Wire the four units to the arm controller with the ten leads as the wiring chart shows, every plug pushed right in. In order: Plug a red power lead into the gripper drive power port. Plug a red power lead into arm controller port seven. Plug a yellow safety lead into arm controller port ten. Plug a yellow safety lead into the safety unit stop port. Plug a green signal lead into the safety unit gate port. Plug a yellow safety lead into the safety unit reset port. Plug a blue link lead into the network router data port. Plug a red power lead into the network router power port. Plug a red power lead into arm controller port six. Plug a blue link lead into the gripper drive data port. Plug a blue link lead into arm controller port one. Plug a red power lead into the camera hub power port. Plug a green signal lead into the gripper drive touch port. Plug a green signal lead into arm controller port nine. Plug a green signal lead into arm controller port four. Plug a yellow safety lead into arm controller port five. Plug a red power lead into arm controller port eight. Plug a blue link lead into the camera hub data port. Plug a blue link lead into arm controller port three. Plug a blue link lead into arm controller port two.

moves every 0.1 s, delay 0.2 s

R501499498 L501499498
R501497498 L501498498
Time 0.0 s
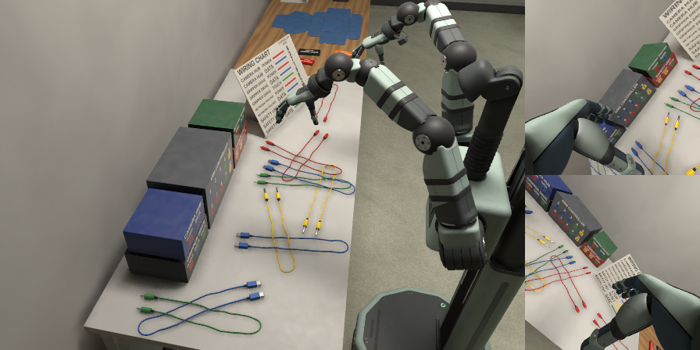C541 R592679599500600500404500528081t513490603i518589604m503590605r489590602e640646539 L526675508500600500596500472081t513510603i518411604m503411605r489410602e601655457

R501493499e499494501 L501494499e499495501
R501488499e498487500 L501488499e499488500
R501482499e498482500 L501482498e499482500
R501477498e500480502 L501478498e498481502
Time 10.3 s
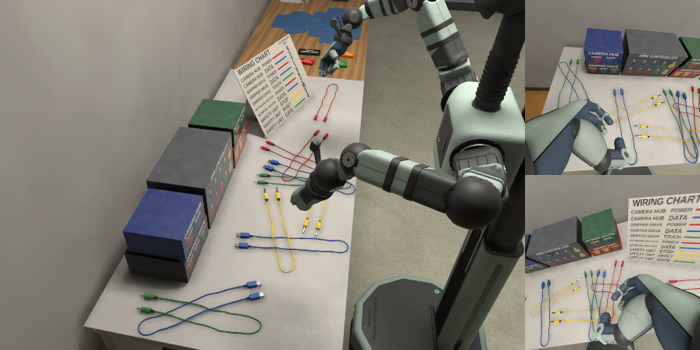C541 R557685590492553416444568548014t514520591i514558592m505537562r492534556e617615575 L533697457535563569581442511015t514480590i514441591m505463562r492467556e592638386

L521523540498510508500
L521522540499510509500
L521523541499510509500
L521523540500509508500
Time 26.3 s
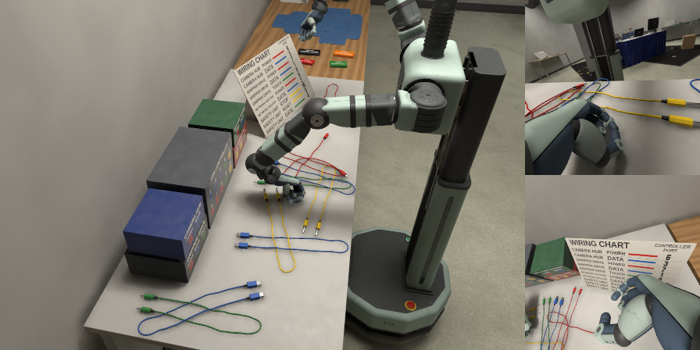C541 R544685663493553415444568547014t514520591i514558592m505537562r492534556e605615648 L529769522529582450413500450000t514467590i517458591m505463557r492465550e542681523

hold
L501495499i500502499
L501489499t501501500i500498500m500500502r500501501
L501482500t500508502i498490501m500500504r500501503
L503476501t500512500i498485500m500500505r500501504
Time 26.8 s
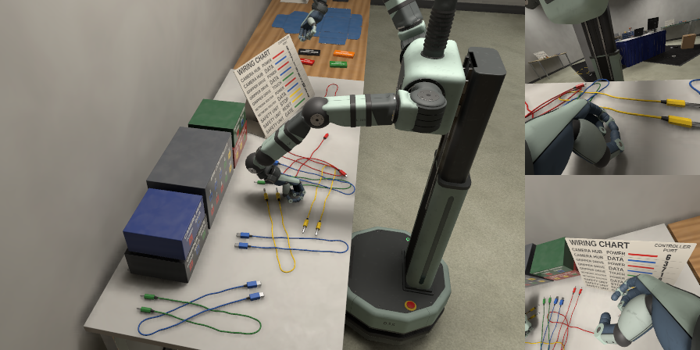C541 R544685663493553415444568547014t514520591i514558592m505537562r492534556e605615648 L529768522529582450413500450000t514467590i517458591m505463557r492465550e542680523

L508473504t500511500i498487500r500500504
L514474509502499501500
L523476517503498502500r500500501
L531478522504498502500
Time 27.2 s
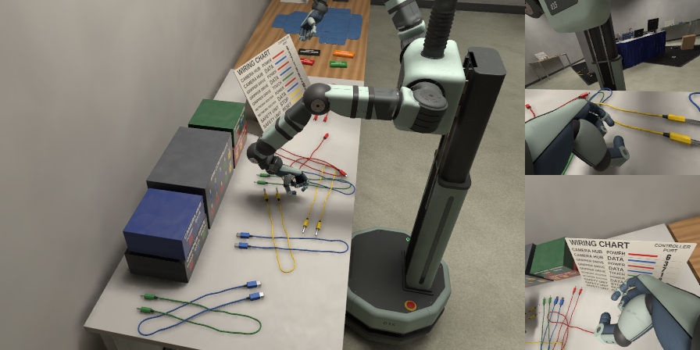C541 R544685663493553415444568547014t514520591i514558592m505537562r492534556e605615648 L531758524528582451413500450012t514478590i515443592m505463562r492466555e542669524

L535482524505499502500
L535486524505498503500e511470509
L531494523504498502500e508481506
L529501520504498502500
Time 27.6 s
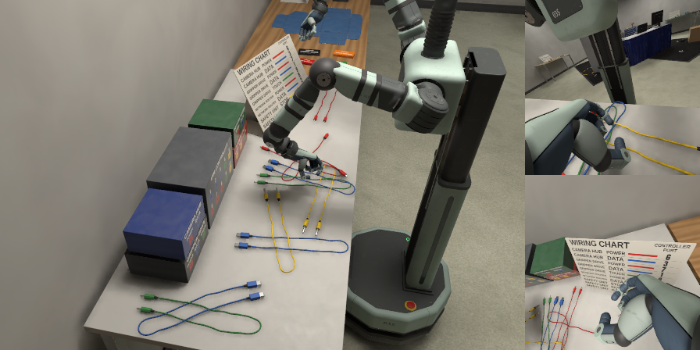C541 R544685663493553415444568547014t514520591i514558592m505537562r492534556e605615648 L545749534526586457415500448015t514480590i514442592m505463562r492466555e546653530

L527506518503498502500
L526508518503498502500
L525509518503498501500
L523509516503498501500
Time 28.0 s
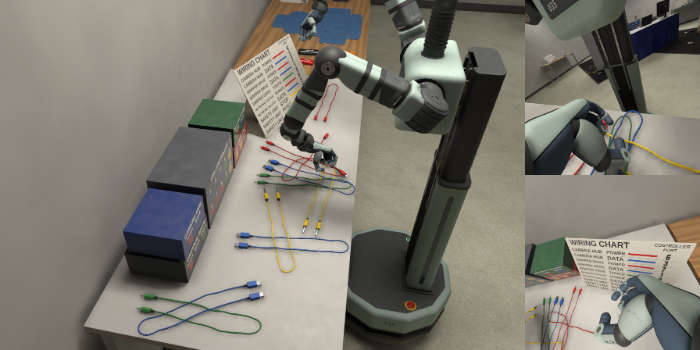C541 R544685663493553415444568547014t514520591i514558592m505537562r492534556e604615648 L558751545524590463416500445015t514480590i514442592m505463562r492466555e550646535

L518506512502499501500
L512504507502499501500
L506502503
hold
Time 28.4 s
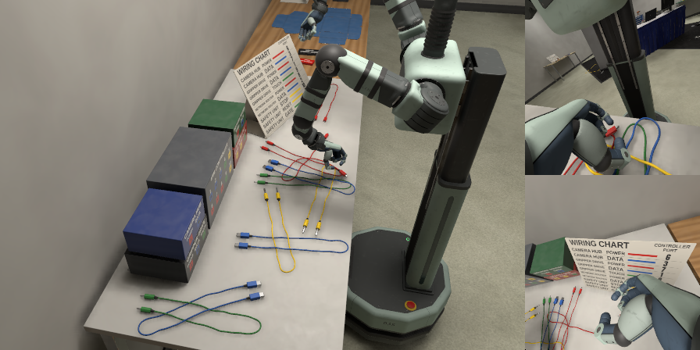C541 R544685663493553415444568547014t514520591i514558592m505537562r492534556e604615648 L566754551524591465417500444015t514480590i514442592m505463562r492466555e551646538

hold
hold
L505502503t500499500i500501500
L510506507501499501500
L515510512502499502500
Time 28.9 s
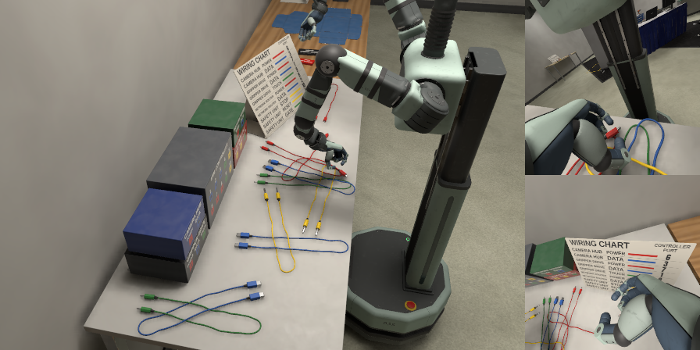C541 R544685663493553415444568547014t514520591i514558592m505537562r492534556e604615648 L566754551524591466418500443015t514480590i514442592m505463562r492466555e551647538

L517513515
L514516511501499501500
L508517506
L504518502
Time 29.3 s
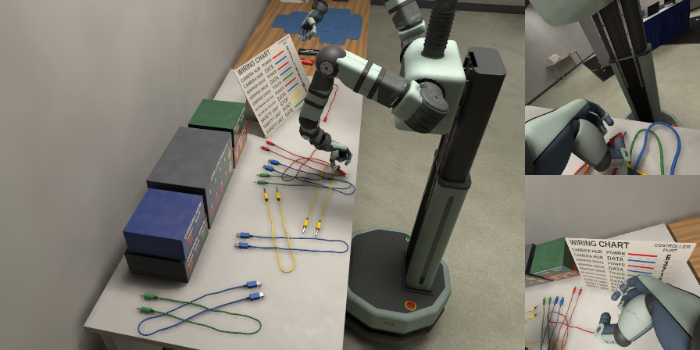C541 R544685663492553415444568547014t514520591i514558592m505537562r492534556e604615648 L572758557523592468418500442014t514479590i514442592m505463562r492466555e551650542

L502517499
L501514499
L501511499
L501507499
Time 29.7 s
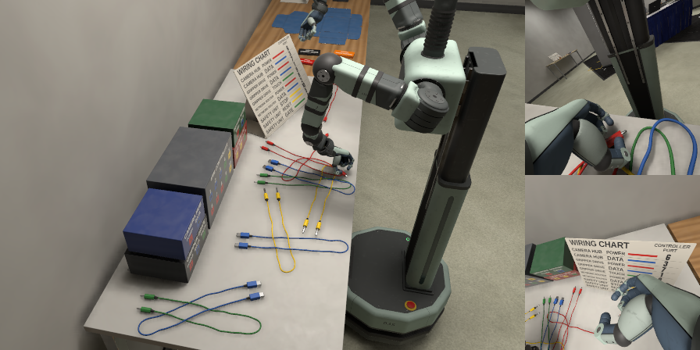C541 R544685663492553415444568547014t514520591i514558592m505537562r492534556e604615648 L574766559522592469419500442013t514479590i514442592m505463562r492466555e550657544

L500504499
hold
L501500498501500500500
hold
